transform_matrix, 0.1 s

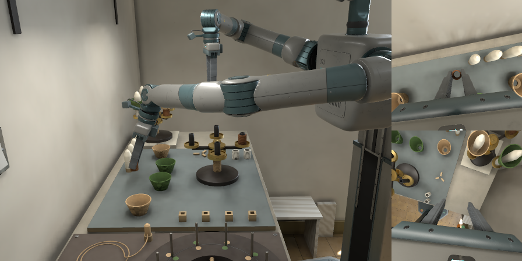R 461 -371 293, 0 0 -100, -2 -100 0, 70. L 806 -89 77, 34 -8 -94, -24 -97 0, 27. Base. Camera 760 1056 564, -15 -94 -31, -99 17 -3
right matrix: 1.000 -0.025 0.002 0.461 -0.025 -1.000 0.003 -0.371 0.002 -0.003 -1.000 0.293; gripper: 0.070
left matrix: 0.910 -0.242 0.335 0.806 -0.228 -0.970 -0.082 -0.089 0.345 -0.001 -0.939 0.077; gripper: 0.027
base: 0.000 0.000 0.000

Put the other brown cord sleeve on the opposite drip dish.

right matrix: 1.000 -0.025 0.003 0.461 -0.025 -1.000 0.003 -0.371 0.003 -0.003 -1.000 0.294
left matrix: 0.923 -0.183 0.339 0.758 -0.172 -0.983 -0.061 -0.080 0.344 -0.002 -0.939 0.125; gripper: 0.024
